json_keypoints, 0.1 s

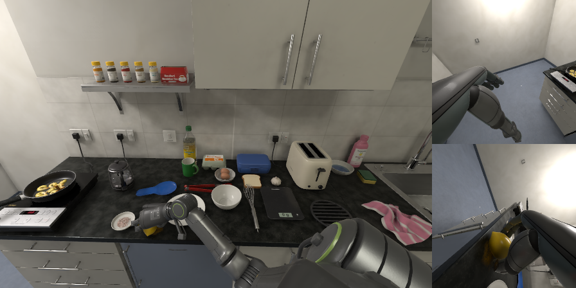R 704 -228 946, 56 -12 -82, 42 90 15, 66, tips 18 14 148, 28 98 149, 7 98 149, -12 48 79, -25 47 72. L 436 415 1477, 29 -25 -92, -68 -73 -1, 114, tips 18 13 147, 25 -124 148, 5 -124 149, -15 -125 145, -33 -123 122. Camera 120 -61 1632, 64 -61 -47, -69 -73 0
{"right": {"points": [637.0, -213.8, 1044.3, 685.8, -266.9, 939.2, 721.9, -190.0, 952.2], "thumb": [18.0, 14.2, 148.3], "index": [28.0, 97.7, 149.4], "middle": [7.5, 98.0, 148.9], "ring": [-11.7, 48.0, 78.9], "little": [-25.4, 46.5, 71.5]}, "left": {"points": [401.2, 446.0, 1588.0, 390.1, 366.5, 1476.4, 481.7, 464.5, 1478.2], "thumb": [17.9, 12.6, 147.0], "index": [25.1, -124.1, 148.4], "middle": [4.7, -124.5, 149.1], "ring": [-14.9, -125.3, 144.7], "little": [-33.4, -123.0, 122.4]}}

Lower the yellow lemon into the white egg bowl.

{"right": {"points": [637.0, -213.8, 1043.8, 686.6, -265.4, 939.0, 721.2, -191.5, 951.5], "thumb": [18.1, 17.0, 148.3], "index": [28.0, 94.8, 149.4], "middle": [7.5, 95.1, 148.9], "ring": [-11.7, 47.6, 78.8], "little": [-25.0, 46.8, 71.3]}, "left": {"points": [401.4, 445.9, 1588.0, 390.4, 366.5, 1476.3, 482.1, 464.5, 1478.2]}}
